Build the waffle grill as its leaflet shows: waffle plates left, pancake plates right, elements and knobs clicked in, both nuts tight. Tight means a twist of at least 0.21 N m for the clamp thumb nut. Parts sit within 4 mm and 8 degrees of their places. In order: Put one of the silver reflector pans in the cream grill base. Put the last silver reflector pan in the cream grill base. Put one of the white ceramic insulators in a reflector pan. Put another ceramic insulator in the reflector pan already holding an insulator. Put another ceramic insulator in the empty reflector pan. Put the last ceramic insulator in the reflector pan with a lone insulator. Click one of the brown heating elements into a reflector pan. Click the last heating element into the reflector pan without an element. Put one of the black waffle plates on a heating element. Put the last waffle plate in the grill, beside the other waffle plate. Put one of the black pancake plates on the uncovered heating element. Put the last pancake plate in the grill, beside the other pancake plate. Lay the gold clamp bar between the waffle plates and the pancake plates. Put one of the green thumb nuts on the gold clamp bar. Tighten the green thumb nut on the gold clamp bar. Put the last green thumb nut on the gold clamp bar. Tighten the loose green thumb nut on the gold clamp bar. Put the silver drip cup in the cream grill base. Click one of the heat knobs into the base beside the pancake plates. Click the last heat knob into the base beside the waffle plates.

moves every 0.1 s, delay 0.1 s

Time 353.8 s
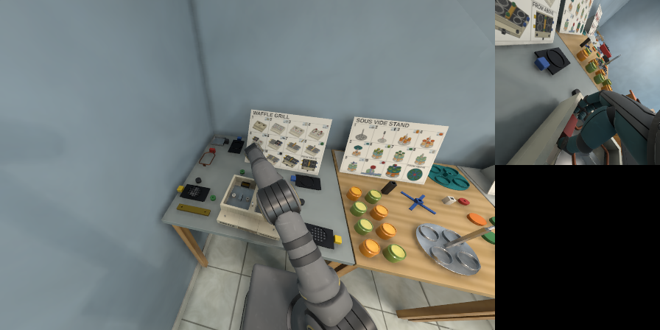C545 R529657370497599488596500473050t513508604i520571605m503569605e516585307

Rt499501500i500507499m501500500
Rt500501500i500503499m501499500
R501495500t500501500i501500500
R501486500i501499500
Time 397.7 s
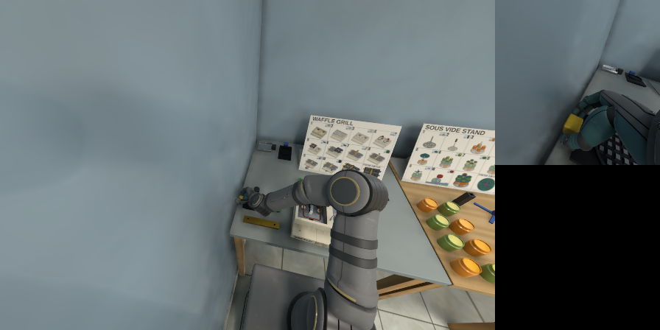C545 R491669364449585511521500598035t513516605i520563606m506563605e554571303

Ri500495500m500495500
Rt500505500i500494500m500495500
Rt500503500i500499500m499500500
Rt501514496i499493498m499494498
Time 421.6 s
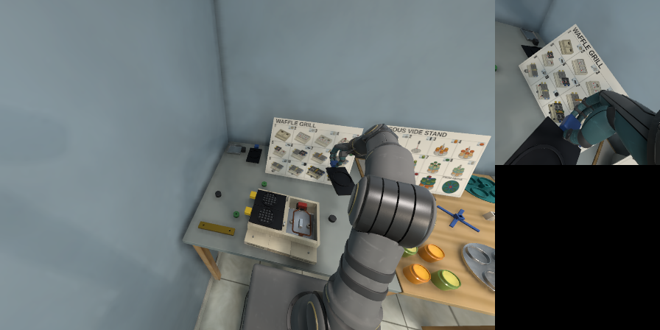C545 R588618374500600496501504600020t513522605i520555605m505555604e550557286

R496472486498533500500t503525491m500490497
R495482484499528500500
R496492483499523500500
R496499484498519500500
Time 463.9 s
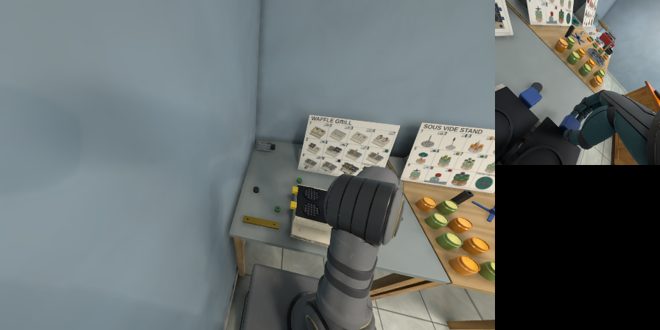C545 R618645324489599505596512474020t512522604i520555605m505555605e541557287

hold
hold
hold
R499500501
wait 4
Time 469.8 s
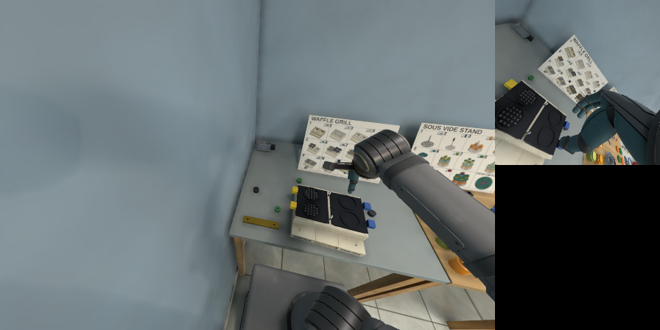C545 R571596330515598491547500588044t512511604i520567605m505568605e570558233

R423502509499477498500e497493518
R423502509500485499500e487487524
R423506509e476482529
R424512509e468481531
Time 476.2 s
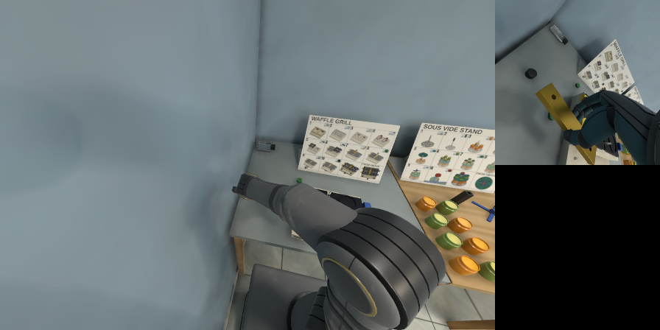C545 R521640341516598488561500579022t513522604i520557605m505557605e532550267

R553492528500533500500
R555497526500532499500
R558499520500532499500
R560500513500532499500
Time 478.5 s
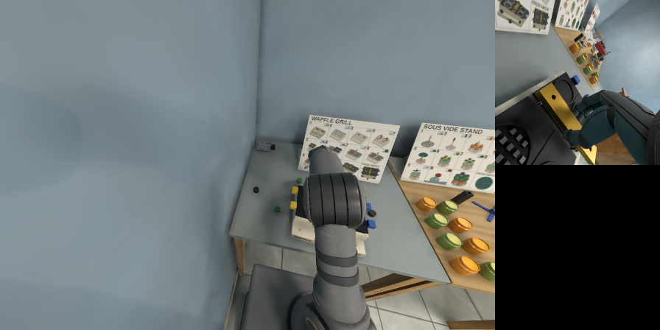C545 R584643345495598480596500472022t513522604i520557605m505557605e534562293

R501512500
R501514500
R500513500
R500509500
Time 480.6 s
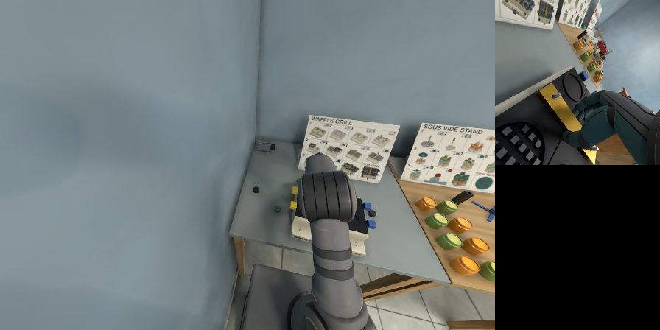C545 R584651345495598480596500472027t513520605i520559605m506560605e534565297

Ri500512500
Ri500512500
Ri500509500
hold
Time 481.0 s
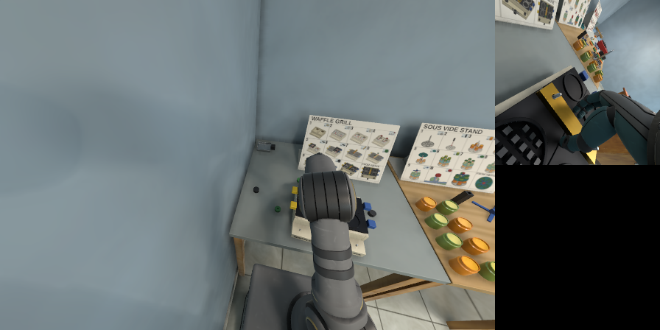C545 R584651345495598480596500472045t512511605i520570605m506567605e534565297

hold
R501495499500500500500i500501500
R501487499i500500499
R501475501501499500500i500497500
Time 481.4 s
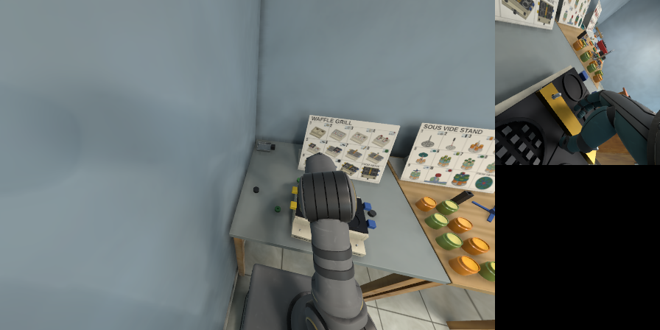C545 R584650345495598480596500472047t512511605i520574605m506567605e534565297

R500463503501497499500i500495500
R496458514502494499500i500495501
R489460530504489499500
R483475548506486500500
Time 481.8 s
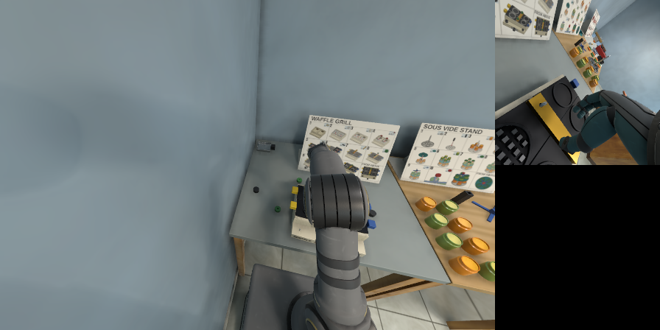C545 R583638348497598482597499477045t512511605i520569605m506567605e534561292

R479496559507483500500
R478516564507481500500
R478529565508480500500
R479534563508481500500
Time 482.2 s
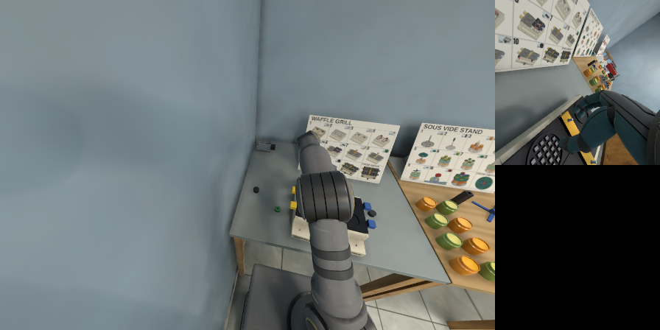C545 R576637368500599489600500497045t512511605i520568606m506567605e533565297

R480536560508482501500
R483536552507485501500
R486536542506488501500
R491534528504492501500
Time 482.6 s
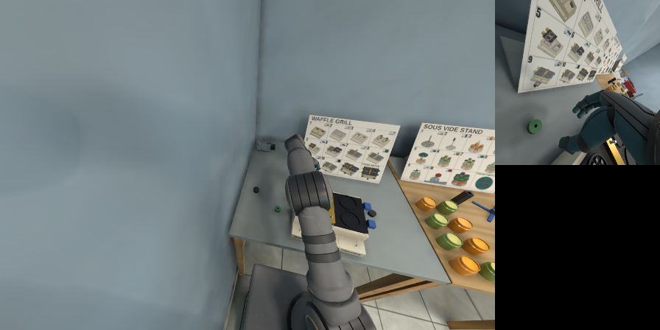C545 R569649388501600497598500518045t512511605i520568606m506567605e532577307

R496530515
R499522505
R501512501501499500500
hold
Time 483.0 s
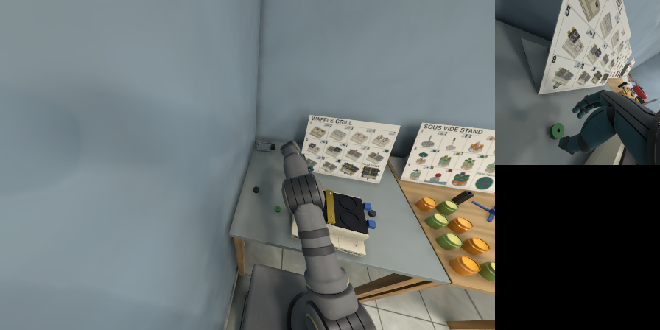C545 R567659394500600499597500523045t512511605i520568606m506567605e532585312

hold
hold
R500510500
R500521500
R500526500500500501500
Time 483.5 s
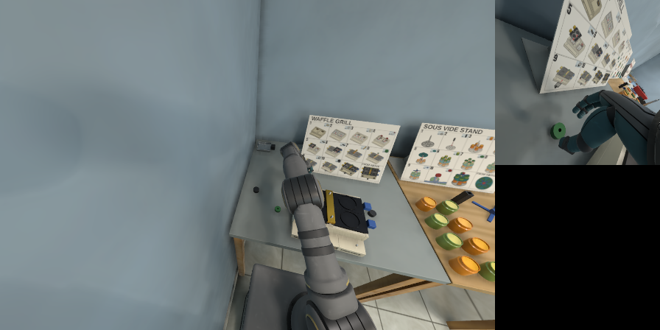C545 R567660394500600500597500524045t512511605i520568606m506567605e532585312

R501523499
R501517499
R501514499
R501508500
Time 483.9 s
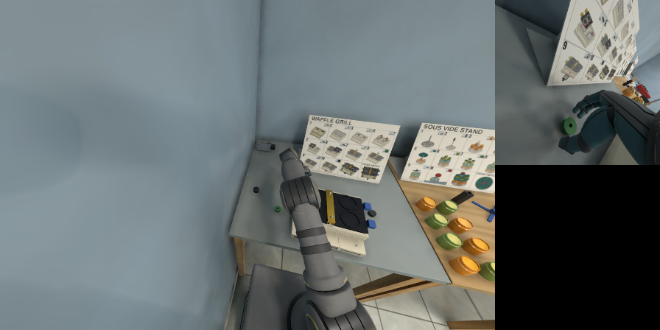C545 R567668394500600500597500524045t512511605i520568606m506567605e531589314

hold
hold
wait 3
Rt500505500i500495500m500495500
hold
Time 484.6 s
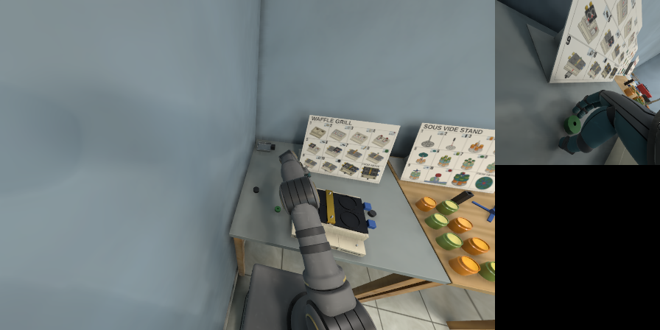C545 R567670394500600500597500523045t512511605i520568606m506567605e531591315

Ri500495500m500495500
Rt500504500i500494500m500495500
Rt500504500i500494500m500495500
Rt500504500i500494500m500495500
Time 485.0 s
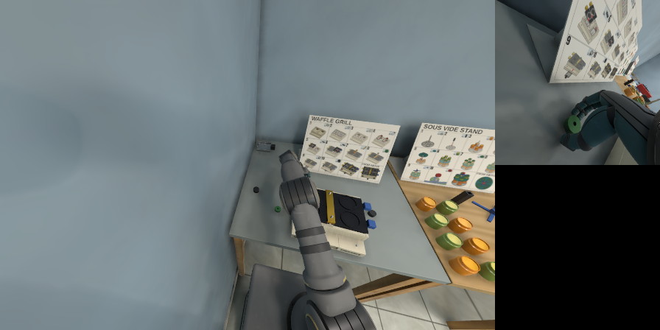C545 R567670394500600500597500524033t513516605i520561606m505561605e531591314

Rt500505500i500493500m500495500
Rt500505500i500493500m500495500
Rt500501500m500494500
Rt500506499i500496499m500497499
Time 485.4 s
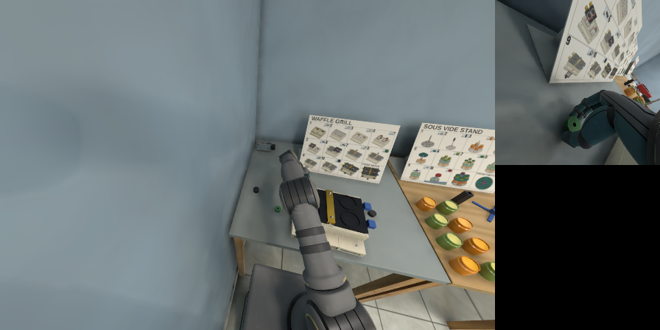C545 R567670394500600500597500523023t513519605i520555606m505556606e531591314

Rt502519495i499491497m499493497
Rt503530489i498487494m499489494
Rt503531488i497485494m499488494
Rt503531488i497484494m500486494
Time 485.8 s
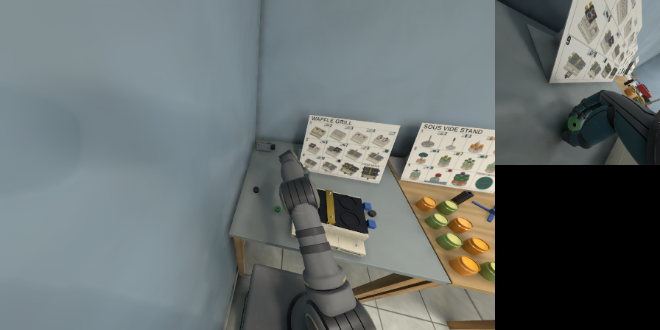C545 R567670394500600500597500524020t513521605i521553606m505554605e531591314

R501494500i497483494
R502485500500499500500
R508473499500496500500t504530488
R518463498500493500500
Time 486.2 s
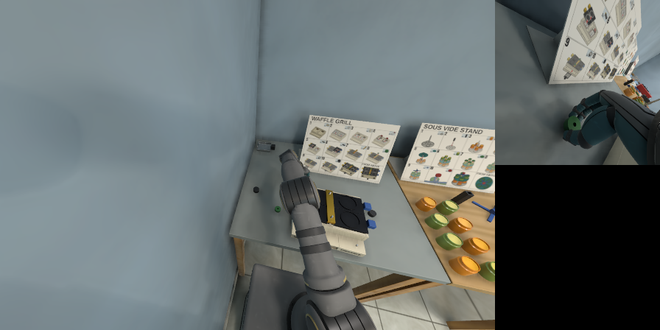C545 R567669394500600500597500524019t512521605i521552606m506554605e532590314

R529456494500489500500
R538453486500485500500
R540454472500481500500
R534459456500479500500
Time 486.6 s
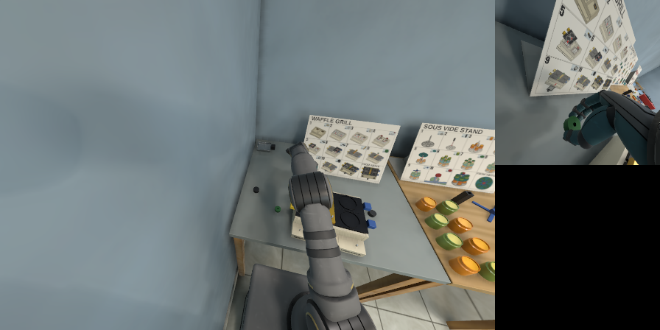C545 R576655392500600500594500535019t512521604i521553606m506554605e536579309

R524465444500479500500
R517470438500481500500
R512478440499483501500
R509487446499486501500
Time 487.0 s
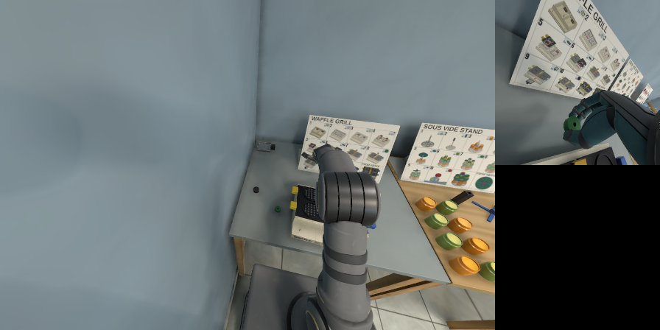C545 R586642375500600501582499557019t512522604i521553606m506554605e541560292

R506498459499490500500
R504509475499495500500
R502514489499498500500
Rt506530487m499485493
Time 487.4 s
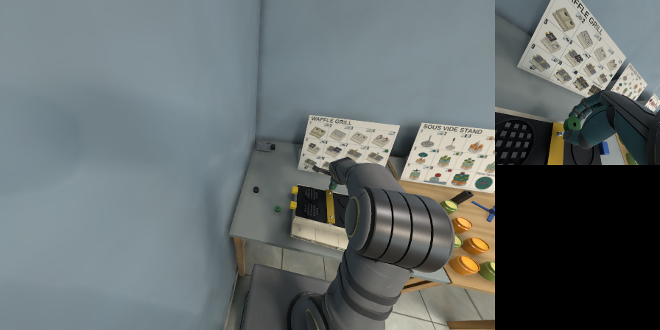C544 R588639359500600501573500568019t512522604i521553606m506554605e544552278

hold
hold
hold
R501501501500500501500
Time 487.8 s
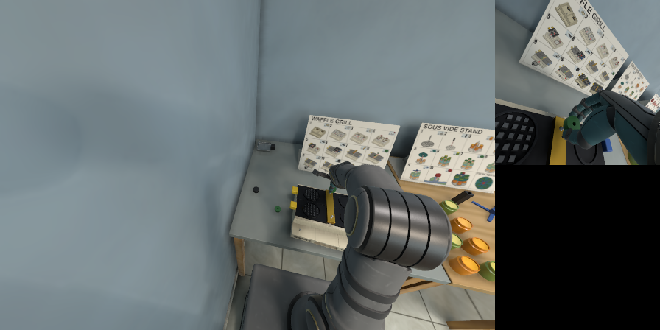C545 R588642358500600500573500569019t515522604i521553606m506554605e544553278

R501502501501499501500
R501504501t502530488i496482493
R501506500
R501507500
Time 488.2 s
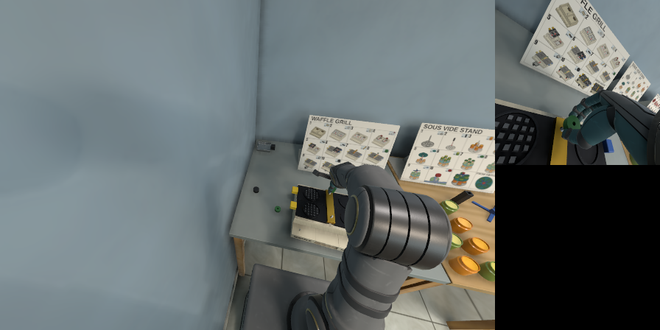C545 R588643359499600501572500569019t515522604i521553606m506554605e544553278

R501508500
R500508500
R500509500500503500500
R500506500500516500500
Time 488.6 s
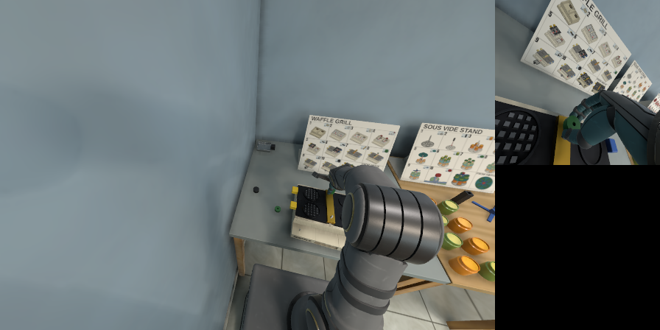C545 R588645358499600501572500569019t515521604i519553606m506553605e544553280

R500503500500532500500
R500501500500543500500
R500501500500548500500
R500501500500548500500t501530488m498486494
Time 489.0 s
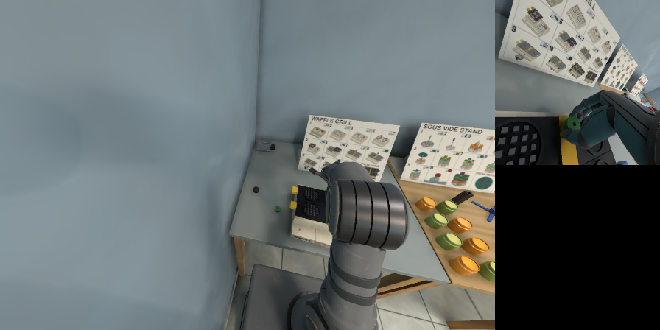C545 R588647358499600501589501545019t514521604i519553606m506553605e539556285

R500501500499546500500
R499501500499532500500
R500501500499517500500
hold
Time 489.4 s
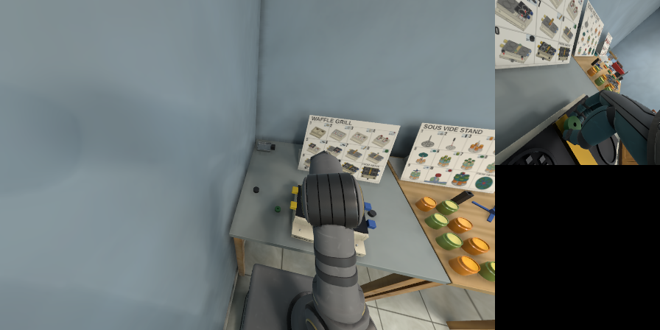C545 R588647358500600501600500493019t513522604i519553606m504553605e533562294

R500501499500501500500
hold
hold
Rt502523492i499486495m501489495
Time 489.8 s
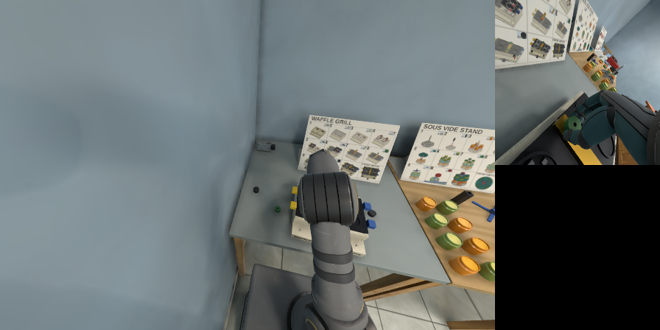C545 R588647358500600501599500489019t513522604i519553606m504553605e533563295

Rt500508499i500495499m500496499
Rt500499500i499501500m500501500
Rt500499500i499502500m499501500
Rt500499500i499502500m500502500
Rt500498500i499502500m500502500
Rt500495500i499506500m500505500
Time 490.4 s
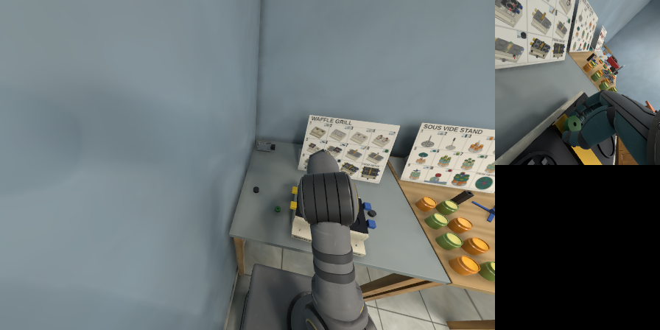C545 R588647358500600501599500489024t513519605i519556606m504556605e533563295

Rt500494500i500510499m501508500
Rt500497500i501508499m501506500
Ri501503499
R501499502i501499500m501501500
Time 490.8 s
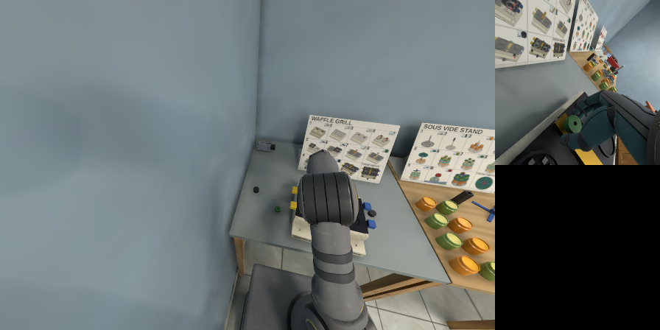C545 R588647358500600501599500489037t513514605i519564606m504563606e533563295

R501499511
R501499520
R494499522
R487500515
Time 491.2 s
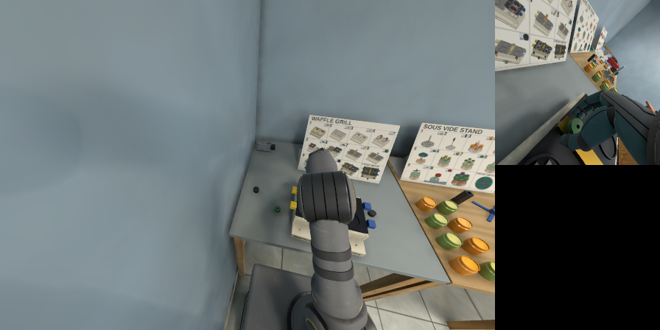C545 R588647361500600501599500489037t513514605i520564606m505563606e533565297

R488500495
R495500477500499500500
R497499464
R496500460
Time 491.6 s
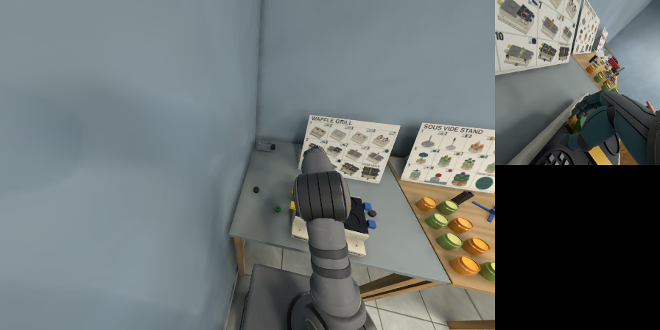C545 R585647362500600501599500490038t513514605i520564606m507567606e532565296

R509500472m498494499
R526500489i498493499m500498499
R528500509500500500500
R514500522i500499500
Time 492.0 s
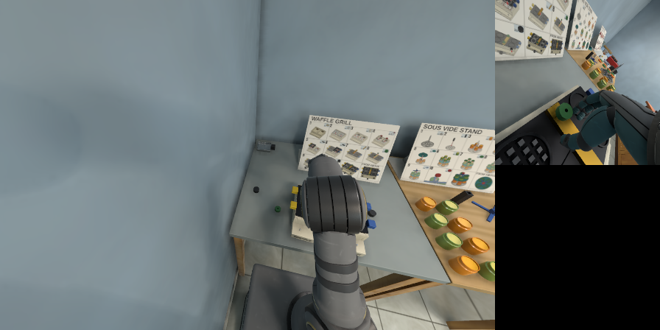C544 R588647353500600501599500490037t513514605i520564605m505563605e533560291

R505500529500499500500i500501500
R503500531t503502500
R492500527500499500500t506505500
R476501517t505507499
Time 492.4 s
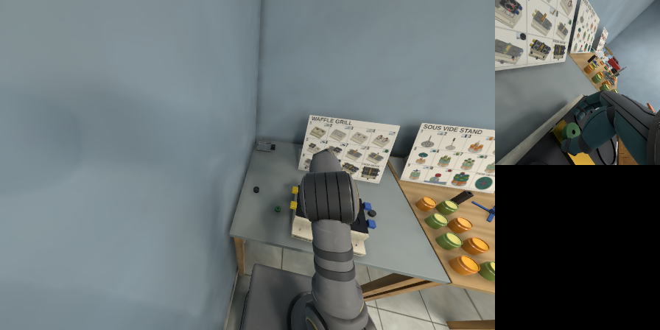C545 R592647361500600501600500491041t509510605i520563605m506563605e535565297

R474500496t502502499
R486499477t499500500
R496499464
R497500461500500500500
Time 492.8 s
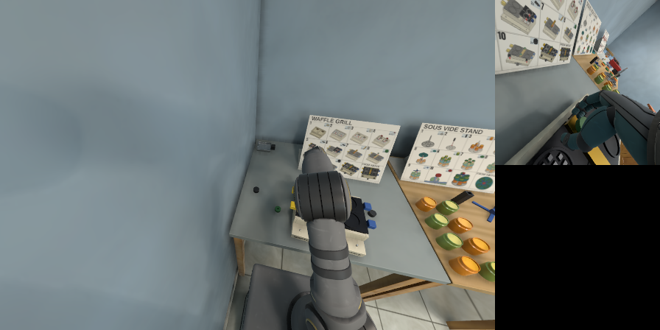C545 R585647362500600501600500492037t513516604i520564605m507567606e532564296

R510500473500499500500m498494499
R525500490i499494500m499498500
R527500509
R514501523i500499500
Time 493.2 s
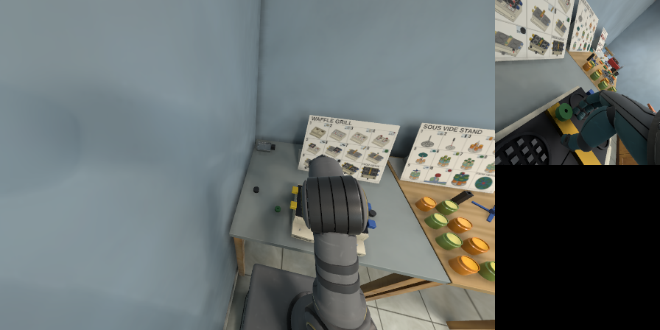C544 R588647353500600502600500493036t512515604i520564605m505563605e533560290

R505501529
R503500531500499500500t503501500
R491500526t508504500
R475500517t507507500
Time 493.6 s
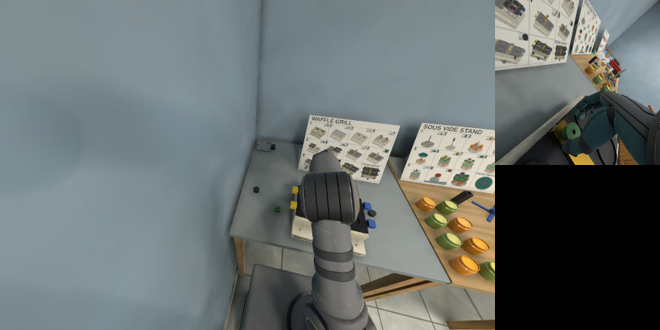C544 R592647360500600501600500493041t507510604i520563605m505563605e535564297

R474500496501499500500t502503500
R487499477t499501500
R497500464
R498500460t499499500
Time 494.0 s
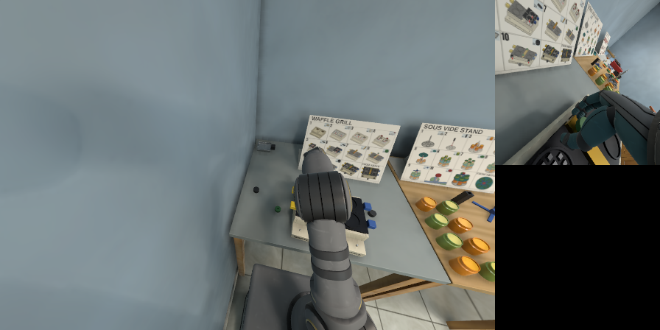C545 R585647362500600502600500494037t514516604i520563605m506567606e532564295

R510500473m499494499
R526500490499500500500m500498500
R527500510499499500500
R514501523m500501500
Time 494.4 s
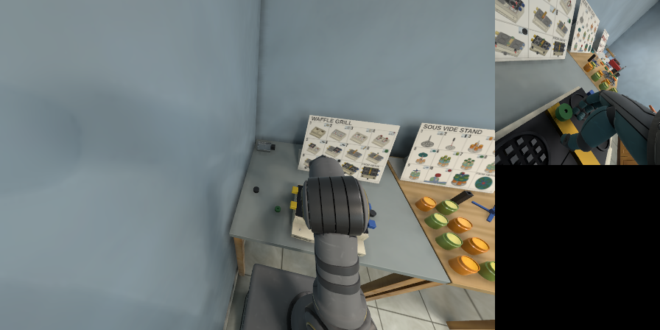C544 R588647353500600502600500494036t513515604i520564605m505563605e533560290

R504500529
R502500531t503502500
R490500526t507505500
R475500516500499500500t506507500
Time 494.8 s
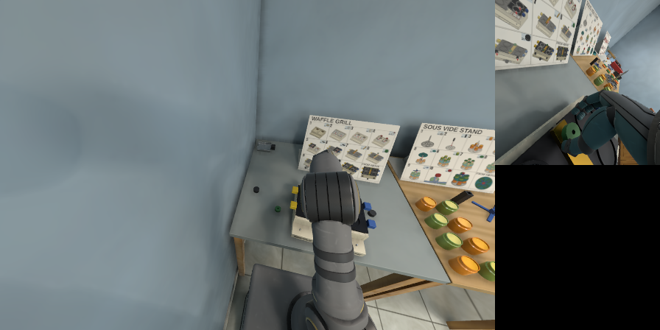C545 R592647361500600501600500495042t509510604i520563605m505564605e535564297

R474499496t502503500
R488499476t499500500
R498500464
R499501460500500501500m499496499
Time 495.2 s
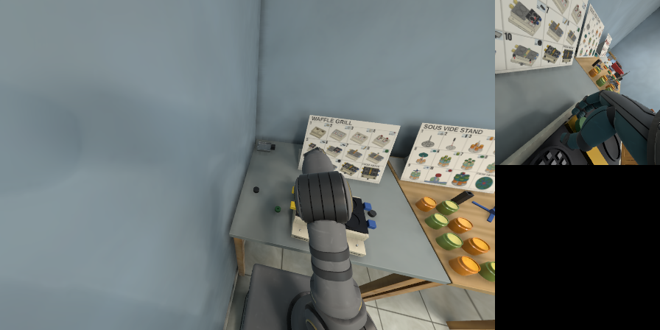C545 R585647363500600501600500496036t514516604i520563605m506565605e532564295

R511500474m499494499
R526500491m500498500
R526500511
R513501523
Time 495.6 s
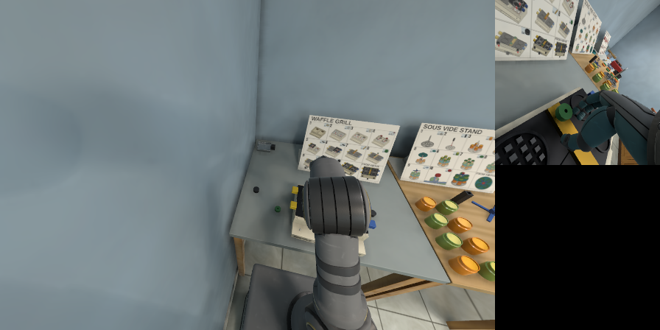C544 R587647353500600502600500497036t513515604i520565605m505564605e533559290

R503500530500499500500
R501500531
R490500526t507505501
R475500515500499500500t506507500
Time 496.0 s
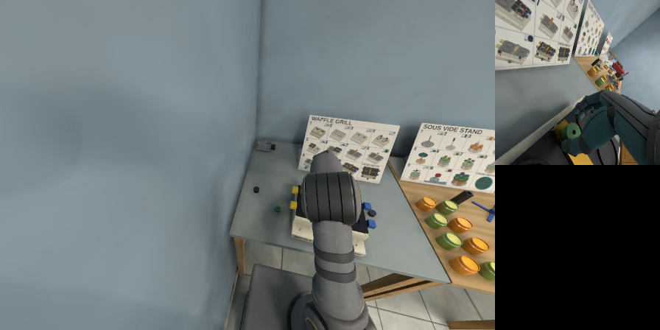C545 R592647361499600501600501498041t509510604i520563605m505563605e535564296

R475499494t502502500
R488499476t499500500
R498500464
R500501461500500500500
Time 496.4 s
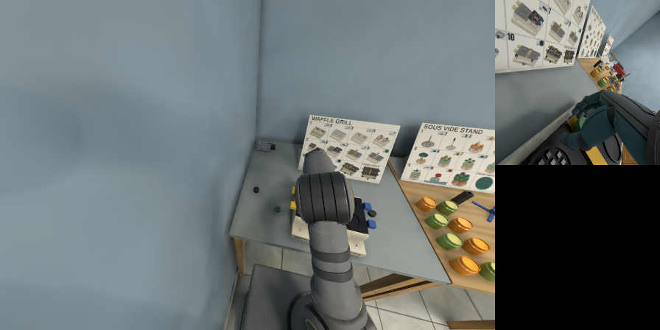C545 R585647362500600501600500499037t514516604i520563605m507568606e532563294

R512500474m499494499
R527500489
R529500500499500500500m500499500
R518500502m500501500
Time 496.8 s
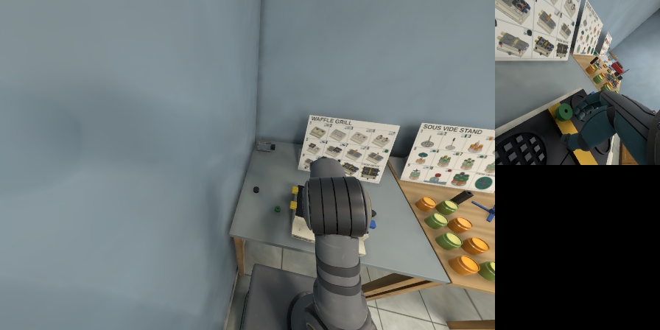C544 R588647353500600502600500499036t513515605i520564605m505563605e533559290

Rm500501500
hold
hold
R497500511
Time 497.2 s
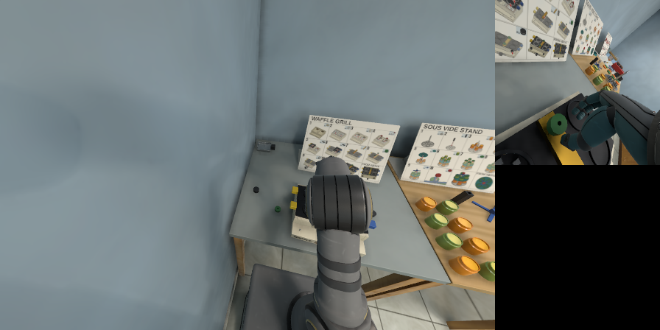C545 R593647353500600501600500499036t513515605i520563605m506564605e535560291

R495500522500499500500
R498501530
R500500532t504500500
R489500526t507504500
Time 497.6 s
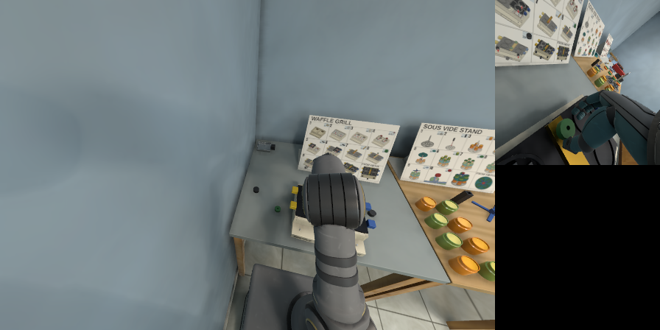C544 R591647358500600501600500500040t507511604i520563605m506564605e534562294

R474500515t507507500
R475500494501499500500t502503500
R489500476t500501500
R499500464t499500500
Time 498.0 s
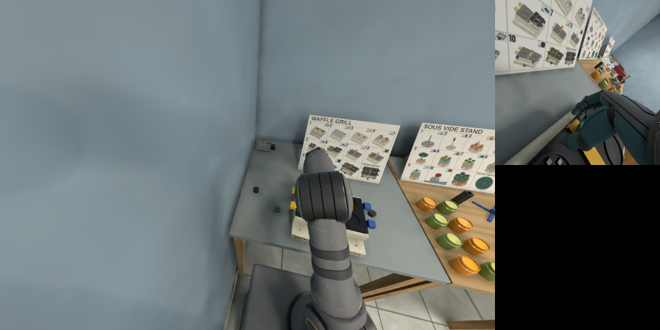C545 R585647364500600501600500500036t514515605i520563605m506564605e532564296

R501500461m498496499
R512500474499500501500m498493499
R527500492m500497500
R526500512499499500500m500499500
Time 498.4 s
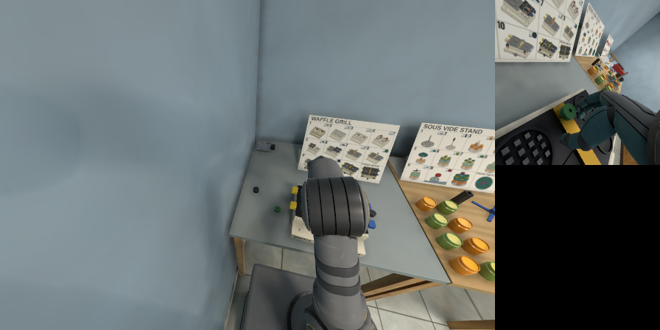C545 R585647353500600502600500501037t513515605i520566605m505564605e532559289

R512501523m500501500
R502500529m500501500
R500500531t503501500
R488500526t506504500
